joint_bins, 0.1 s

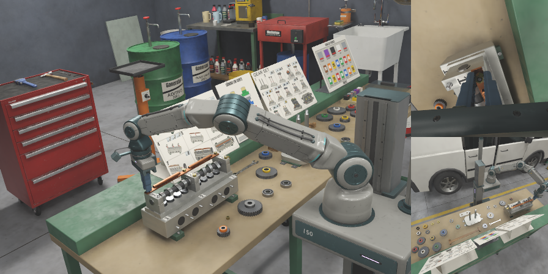R joints 44 56 -34 59 29 73 120, 390 -573 188, 0 1 -100, -26 -97 -1, 12. Torso joints 571. Base. Camera 1105 508 906, -63 -67 -40, -70 71 -9

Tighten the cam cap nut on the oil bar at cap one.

128 128 128 128 128 128 128 63 128 128 128 128
